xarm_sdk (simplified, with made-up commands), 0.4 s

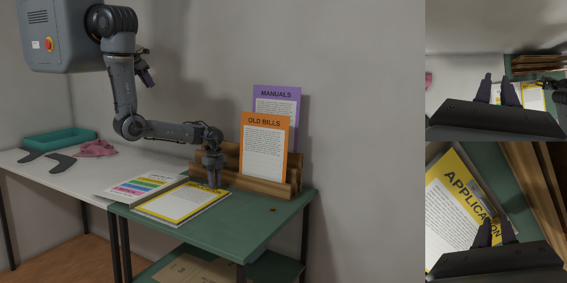R 395 -347 38, 0 0 -100, 94 -35 0, 23. L 451 87 426, 46 -18 -87, -20 -98 10, 24. Base. Camera -675 -1194 595, 75 60 -26, 62 -78 -1
right.set_servo_cartesian([395.3, -347.1, 37.8, 179.9, 0.0, 69.6])
right.set_gripper_position(206)
left.set_servo_cartesian([451.1, 87.0, 426.5, 173.5, -29.2, -8.3])
left.set_gripper_position(214)
base.move(0.0, 0.0, 0.0)

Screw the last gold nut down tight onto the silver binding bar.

right.set_servo_cartesian([394.5, -396.1, 58.7, 179.9, 0.0, 89.2])
right.set_gripper_position(269)
left.set_servo_cartesian([451.1, 86.8, 426.5, 173.5, -29.1, -8.3])
base.move(0.0, -0.2, 0.0)
